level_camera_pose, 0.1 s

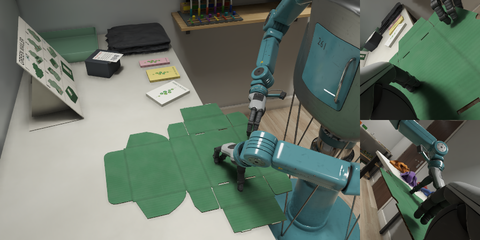R 243 712 824, -20 83 -52, -30 -56 -77, 44, tips 16 16 124, 21 75 125, 5 75 125. L 137 708 637, -9 100 0, 40 3 -91, 96, tips 16 14 122, 21 -106 124, 5 -104 125. Base. Camera 722, -1 62 78, 100 1 0
R561678456480583448470444423044t500500500i500500500m500500500 L534677409491600500540503409096t500500500i500500500m500500500 B500500500

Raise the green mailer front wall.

R558672454477585453463447424031t499502501i500501501 L535682408493600498541501409096t497496501m497495501
